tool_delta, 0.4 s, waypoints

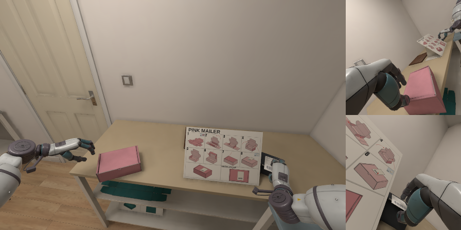R 548 654 488, 40 69 61, 37 -73 58, 37, tips 21 29 153, 30 87 154, 6 87 155. L -469 584 534, 37 89 29, -68 46 -56, 31, tips 21 -32 153, 30 -84 155, 6 -84 155. Base. Camera 1543, 0 52 85, 100 0 0

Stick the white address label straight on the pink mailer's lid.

R500512516500500500499t500500500i500500500m500500500 L500501500500500500501t500500500i500499499m500500500 B500500500
